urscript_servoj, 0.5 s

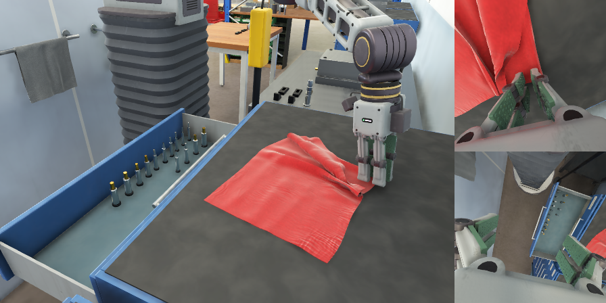R joints 118 13 -81 91 -61 104 -97, 423 75 626, 0 0 -100, 0 100 0, 112. L joints 75 70 -91 36 92 -66 33, 515 870 223, 8 19 -98, -91 42 1, 14. Torso joints 472. Camera 1079 810 565, -77 -35 -52, -42 91 1
servoj([2.0641, 0.2354, -1.4100, 1.5904, -1.0732, 1.8128, -1.6857]) # right
rq_move(0) # right
servoj([1.3116, 1.2181, -1.5926, 0.6356, 1.6103, -1.1587, 0.5733]) # left
rq_move(223) # left
set_torso([0.472])

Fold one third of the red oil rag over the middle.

servoj([1.3004, 1.2184, -1.5916, 0.6342, 1.6128, -1.1485, 0.5806]) # left
